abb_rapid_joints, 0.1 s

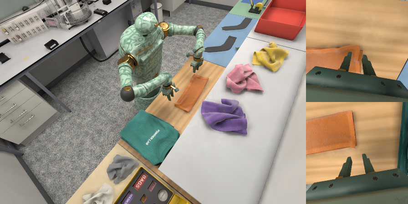R joints 116 49 -111 129 -125 89 51, 437 -189 96, 17 0 -98, 7 -100 1, 32. L joints 86 44 -78 114 120 -118 -82, 462 178 78, 0 0 -100, 19 98 0, 32. Torso joints 245. Base. Camera 817 -756 1054, -41 39 -82, 81 58 -12
T_ROB_R: MoveAbsJ [116.3,48.6,-111.0,128.9,-125.0,88.6,51.0], vmax, fine, tool0;
T_ROB_R: g_MoveTo 32.1;
T_ROB_L: MoveAbsJ [86.3,43.5,-77.7,114.4,119.9,-118.1,-82.1], vmax, fine, tool0;
T_ROB_L: g_MoveTo 32.1;
Set_torso [244.8];
Set_base [0.0,0.0,0.0];

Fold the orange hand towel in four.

T_ROB_L: MoveAbsJ [86.8,43.5,-77.8,114.3,120.6,-118.5,-81.9], vmax, fine, tool0;
